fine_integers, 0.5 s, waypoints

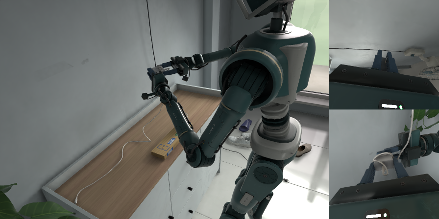R 524 -22 393, 52 86 0, -82 49 -28, 50. L 566 27 395, 80 -51 31, -26 18 95, 14. Base. Camera -104 895 809, 49 -71 -50, -84 -53 -8
52429,-2191,39253,-9818,12674,5784,5009,56644,2738,39450,11377,6365,8573,1378,0,0,0

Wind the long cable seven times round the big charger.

52455,-2188,39255,-9814,12677,5771,4023,56271,2979,39368,11375,6362,8579,5977,1,-3,0
